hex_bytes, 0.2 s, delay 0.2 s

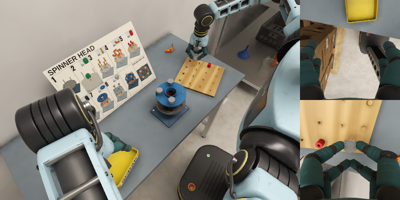R 202 656 719, 3 100 7, -94 0 33, 18, tips 18 -17 130, 19 17 131, -19 6 127, -19 -5 127. L -127 423 111, 0 100 0, 57 0 82, 112, tips 19 66 131, 19 -66 131, -19 -66 131, -19 66 131. Base. Camera 739, -4 82 56, 100 5 0

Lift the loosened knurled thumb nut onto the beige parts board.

7FF7FC805800800800F828007C58297FA85E8408008538348007A8838800800800800800800000800800800800800800800800800800800800800800800
